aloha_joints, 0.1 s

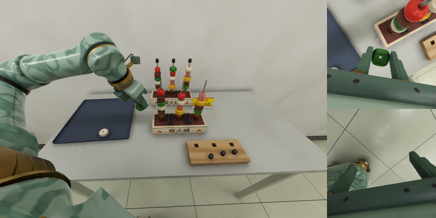R joints 19 63 -43 94 77 -72 44, 368 -434 598, 0 0 -100, 0 -100 0, 110. L joints 112 76 -80 138 -126 105 20, 430 286 1006, 39 -6 -92, -15 -99 0, 35. Torso joints 236. Base. Head 30 42. Camera 183 42 1277, 64 37 -67, 50 -87 0
[1.954, 1.329, -1.401, 2.405, -2.203, 1.838, 0.354, 0.32, 0.330, 1.107, -0.742, 1.637, 1.336, -1.250, 0.772, 1.00, 0.236, 0.000, 0.000, 0.000, 0.521, 0.732]

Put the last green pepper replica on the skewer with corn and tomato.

[2.014, 1.135, -1.389, 2.358, -2.280, 2.012, 0.564, 0.28, 0.329, 1.107, -0.742, 1.637, 1.337, -1.249, 0.770, 1.00, 0.236, 0.000, 0.000, 0.000, 0.521, 0.732]
